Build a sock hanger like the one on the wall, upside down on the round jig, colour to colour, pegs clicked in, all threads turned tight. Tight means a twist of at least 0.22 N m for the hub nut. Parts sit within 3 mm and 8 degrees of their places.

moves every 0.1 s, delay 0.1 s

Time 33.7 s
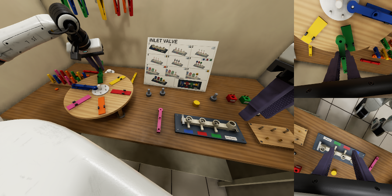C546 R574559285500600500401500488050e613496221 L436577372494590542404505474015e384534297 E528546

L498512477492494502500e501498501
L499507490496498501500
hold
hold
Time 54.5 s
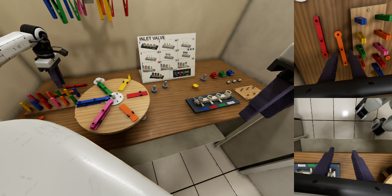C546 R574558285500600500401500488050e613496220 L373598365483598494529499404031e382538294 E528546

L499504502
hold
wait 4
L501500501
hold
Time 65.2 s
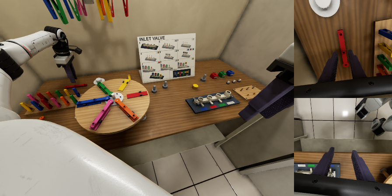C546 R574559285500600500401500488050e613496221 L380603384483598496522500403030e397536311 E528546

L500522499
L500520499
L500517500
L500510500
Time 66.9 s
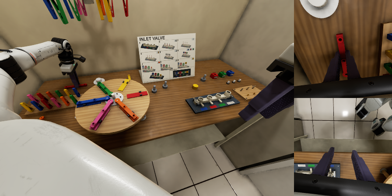C546 R574559285500600500401500488050e613496221 L380613383483598496522500403015e397539311 E528546

L510479500505500500500
L521480500512501500500
L529482499517502499500
L534483499520501499500
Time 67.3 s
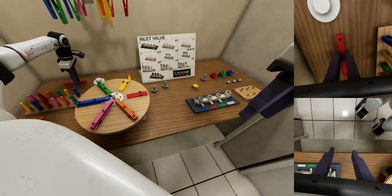C546 R574559285500600500401500488050e613496221 L385605383482598505522509403015e390537305 E528546

L538484500521501499500
L545481499524502499500
L552477498527501499500
L557474496527500499500
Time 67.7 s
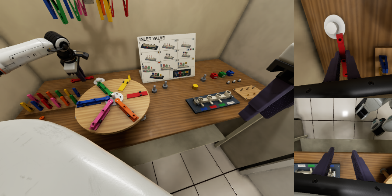C546 R574559285500600500401500488050e613496221 L401597383483591538520541411015e379540290 E528546

L560474494524500499500
L561474492520499500500
L560475491514499500500
L559476490508499500500
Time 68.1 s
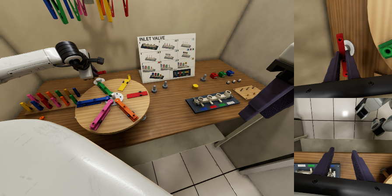C546 R574559285500600500401500488050e613496221 L427585381483570569521571433015e379540289 E528546

L559478488e533487543
L559481486498500500500e539481544
L559484484495500500500e545479542
L560489481491501500500
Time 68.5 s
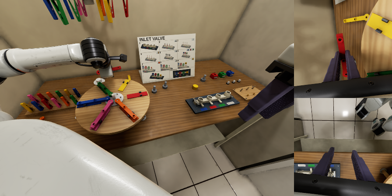C546 R574559285500600500401500488050e613497221 L453576375482566573521575437015e393535307 E528546

L561494477487503499500
L557500469480503499500
L551506459472502500500e548480518
L535512448465500500500e536478509
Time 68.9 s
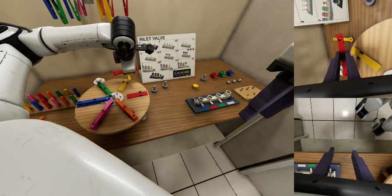C546 R574559285500600500401500488050e613496221 L479573365484580558520560423015e415527322 E528546

L514516439460497500500e517484502
L501516445464496500500e505493500
L497514462475496499500e500499500
L497510480486497500500e498502500
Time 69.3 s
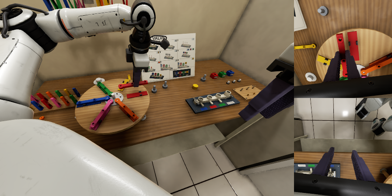C546 R574559285500600500401500488050e613496221 L488578341483598509522512403015e426520324 E528546

L498504492494499500500
hold
hold
hold
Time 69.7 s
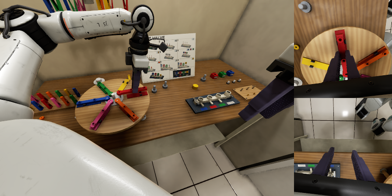C546 R574559285500600500401500488050e613497221 L488581335483598495525500403015e426520324 E528546

hold
hold
L499501500
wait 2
L500501500
L500507500502500500500
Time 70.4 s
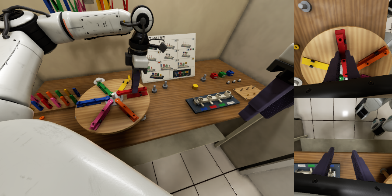C546 R574559285500600500401500488050e613496221 L487581335483598496525500403015e426520324 E528546

L500512500503501500500
L500513500
L500511500
L500506501
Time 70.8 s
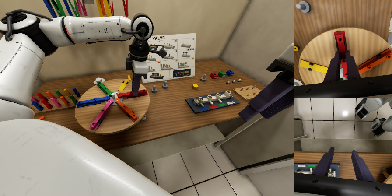C546 R574559285500600500401500488050e613496221 L487586335483599498524502403015e425522324 E528546

L500502500
hold
hold
L500501500500500500515
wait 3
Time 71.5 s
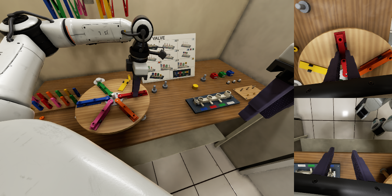C546 R574559285500600500401500488050e613496221 L488587336483599498524502403015e425523325 E528546

hold
hold
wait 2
R501500503504500499500 L500487502502500499500
R502499507510499497500 L499471505506500495500
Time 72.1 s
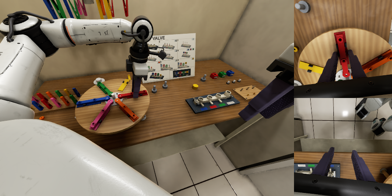C546 R574559285500600500401500488050e613496221 L488587335483599498524502403030e425523324 E528546

R503498512518500496500 L498453512516501486500
R504498516523500495500 L497442519524501479500
R503498513520500496500 L497448518522500480500
R502499509514500497500 L499464513515499486500e473499484
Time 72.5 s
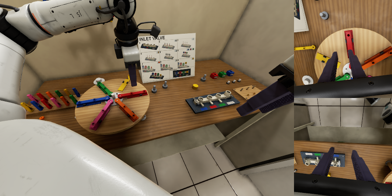C546 R576558290506597524401509489050e616497213 L487568341502598521525519405030e413519319 E528546

L500483507508499493500e488498491
R501500502502500500500 L500495502
L500500501
hold
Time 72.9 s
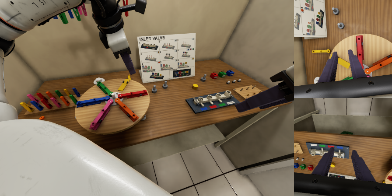C546 R576558292508593537401513490050e618498209 L486558344515592535530530409030e405518314 E528546

B500500501
B500500508
B500500522
R499500500 B500500538
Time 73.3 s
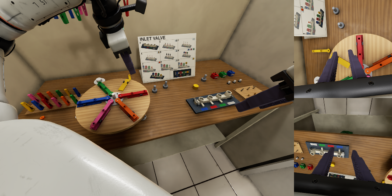C546 R576558293508593537401513490050e617498209 L486558344515593535529529409030e405518314 E528546

R498500501 L498500500 B500500552
B500500561
L499500500 B500500566
B500500568
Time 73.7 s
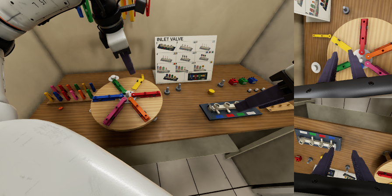C546 R576558293508593537401513490050e617498209 L486558344515593535530529409030e405519314 E528546

B500500566
B500500559
B500500549
B500500536
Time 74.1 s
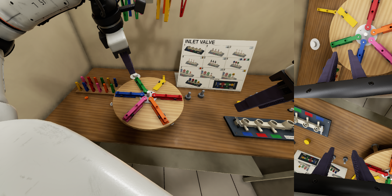C546 R576558293508593536401513490050e617498209 L486558344515593535530529409030e405519314 E528546

L501500500 B500500521
R501500499
L502500500
hold
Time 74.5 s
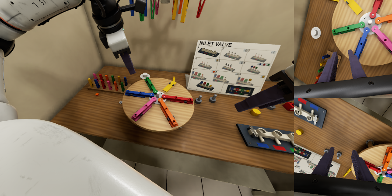C546 R576558293508593536401513490050e618498209 L486558344515593535529529409030e405519314 E528546

hold
hold
L504498500499504503500
L511497501498511508500
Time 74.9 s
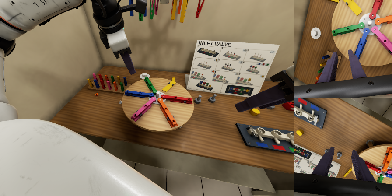C546 R576558292508593537401513490050e618498209 L486558344515593535530529409030e406518314 E528546

L524506506498521517500
L535516513499531525500
L541519518502536529500
L543519522505536529500
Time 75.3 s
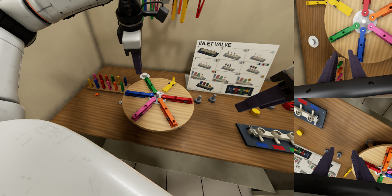C546 R576558292508593537401513490050e618498209 L496561347501596529493529405030e423514321 E528546

L545517526507536527500e570493505
L548516531508536525500
L551515537509534523500
L551515540509531521500
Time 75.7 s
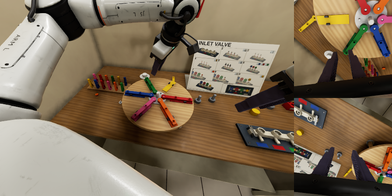C546 R576558292508593537401513490050e617498209 L516569358481589542434520428030e454511324 E528546

L546516538507527516500
L540519534504523511500
L534524529500521507500
L530528525496520504500
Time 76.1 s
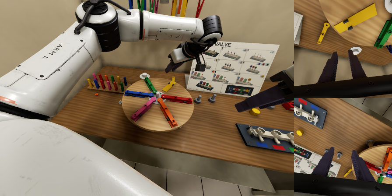C546 R576558292508593537401513490050e617498209 L536577374479579557408503462030e477517320 E528546

L523528520492520501500
L516527515489521499500
L510526511487521497500
L507525508486520497500
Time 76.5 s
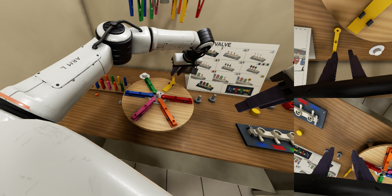C546 R576558292508593537401513490050e617498209 L547589382493585552400497492030e481526320 E528546

L506522506488517499500
L505519505491512500500
L503512502495507500500
hold
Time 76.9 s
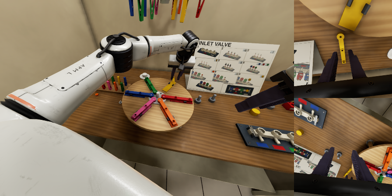C546 R576558292508593537401513490050e618498209 L549599385506593535401500517030e482533321 E528546

hold
hold
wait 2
L500499500
hold
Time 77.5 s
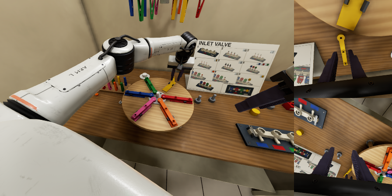C546 R576558292508593537401513490050e618498209 L549600385507594534402500519030e483534321 E528546

hold
hold
L500507500
L500514500
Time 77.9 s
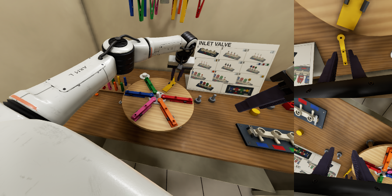C546 R576558292508593537401513490050e618498209 L549600385507594534402500519030e483534321 E528546

L500520500
L499523499
L499521500
L499516500
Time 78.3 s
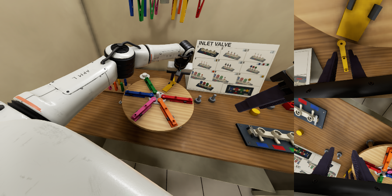C546 R576558292508593537401513490050e617498209 L549609385506594534402500519030e482538321 E528546

L500508500
L500503499
hold
L500500500499500500500
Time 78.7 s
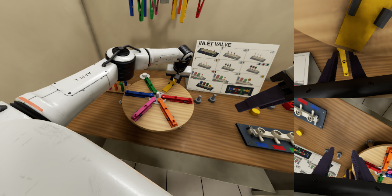C546 R576558292508593537401513490050e618498209 L549612385506594534402500519030e482540321 E528546

hold
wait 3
L500500500500500500470
hold
hold
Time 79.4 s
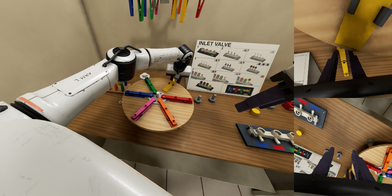C546 R576558292508593537401513490050e618498209 L549612385506594533402500519030e483540321 E528546

hold
hold
hold
L500494500
L500484500
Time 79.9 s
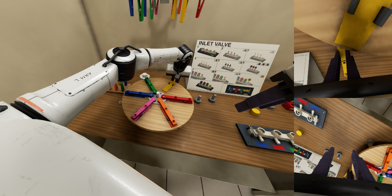C546 R576558292508593537401513490050e618498209 L549612385506594533402500519015e483540321 E528546

L501470498505500501500
L501457493512501502500
L501450488516502503500
L500453487516502503500
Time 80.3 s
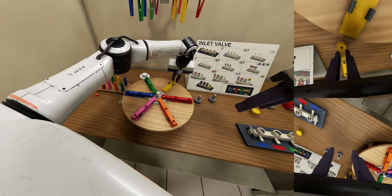C546 R576558292508593537401513490050e617498209 L550600384506591542402497520015e479532322 E528546

L500459486514502502500
L498465485510504501500
L494471483506505501500
L489477480502507501500
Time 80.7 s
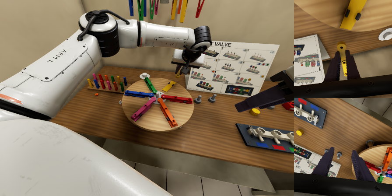C546 R576558293508593537401513490050e617498209 L549581378506580560403490523015e472520323 E528546

L486484477498509501500
L483491474495510501500
L481497472493511501500
L478503470491511502500
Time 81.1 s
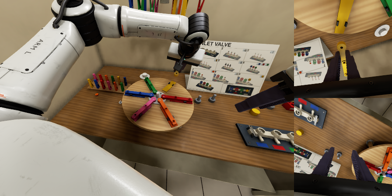C546 R576558292508593537401513490050e618498209 L543573367513580558407489535015e460514324 E528546

L476507467488512502500
L471511462485515503500e461503501
L469514459484516503500
L475514467487512502500
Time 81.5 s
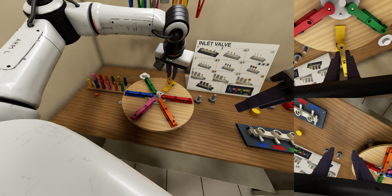C546 R576558292508593537401512490050e617498209 L532575353520589541416494554015e444514325 E528546

L484512479491507502500
L493508490
L498503497499501501500
hold
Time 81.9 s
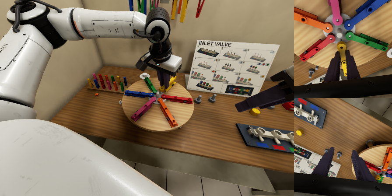C546 R576558292508593537401513490050e618498209 L525580343522594526424500564015e434517325 E528546

hold
L500506500
L500512500499500501500
L499513500
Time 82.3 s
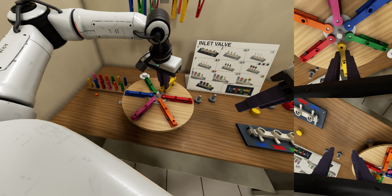C546 R576558292508593537401513490050e617498209 L524581342522594526424500565015e435517325 E528546

L500510500500500500500
L500506500
hold
hold
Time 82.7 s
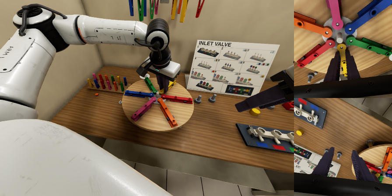C546 R576558292508593537401513490050e618498209 L524585342522594526424500565015e435519326 E528546

L500501500500500500515
hold
hold
hold
hold
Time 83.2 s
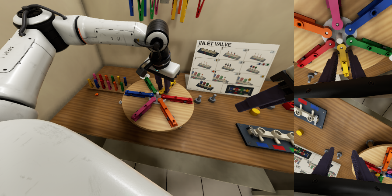C546 R576558292508593537401513490050e617498209 L524586342522594526424500565030e435519326 E528546

hold
L497488497
L492478497499498499500
L477478512494486494500
L462483531490473489500
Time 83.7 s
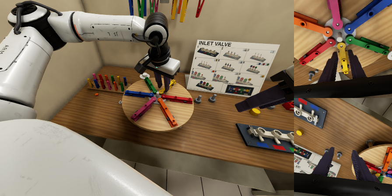C546 R576558293508593537401513490050e617498209 L523581342522594526423501564030e433518325 E528546

L456488543488465485500e454509487
L457492546488462484500
L462496546489460486500
L468502546488459487524
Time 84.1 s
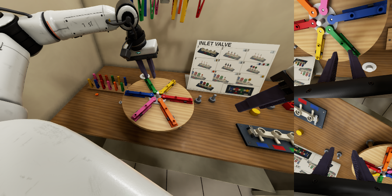C546 R576558293508593537401513490050e618498209 L505575358530593522405526518030e414522320 E528546

L475508543487457489500
L481513540486456490500
L489518536485457490500e510503506
L494521533485457489500e512504507
